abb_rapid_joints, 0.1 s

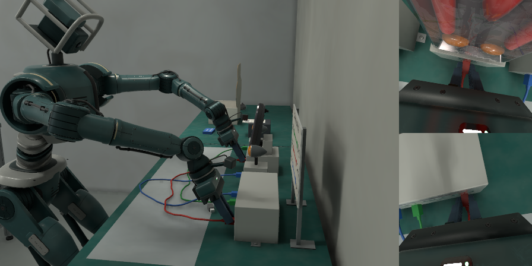R joints 92 46 -111 76 -103 47 -141, 643 -321 47, 50 -1 -87, -1 -100 1, 16. L joints 91 35 -108 78 70 -52 54, 645 212 46, 50 -1 -87, -1 -100 1, 16. Torso joints 291. Base. Camera 734 -1318 519, -16 96 -24, 99 16 -1
T_ROB_R: MoveAbsJ [92.4,45.9,-110.8,75.8,-102.9,47.3,-141.0], vmax, fine, tool0;
T_ROB_R: g_MoveTo 15.9;
T_ROB_L: MoveAbsJ [90.8,35.1,-108.3,78.0,69.8,-51.8,53.7], vmax, fine, tool0;
T_ROB_L: g_MoveTo 15.9;
Set_torso [291.0];
Set_base [0.0,0.0,0.0];

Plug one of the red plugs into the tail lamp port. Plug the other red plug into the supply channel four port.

T_ROB_R: g_MoveTo 39.9;
T_ROB_L: g_MoveTo 39.9;
Set_base [0.2,0.0,0.0];
